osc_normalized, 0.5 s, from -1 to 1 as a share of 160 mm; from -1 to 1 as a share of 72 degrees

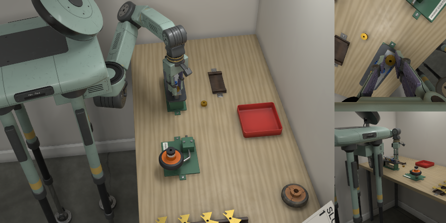R 481 -41 133, 0 0 -100, -94 -35 0, 24. Base. Camera 122 -1267 1337, 17 67 -72, 96 -29 -4

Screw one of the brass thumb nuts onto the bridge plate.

[-0.007, -0.005, 0.005, -0.001, 0.001, -0.771, 0.76, 0.000, 0.000, 0.000]
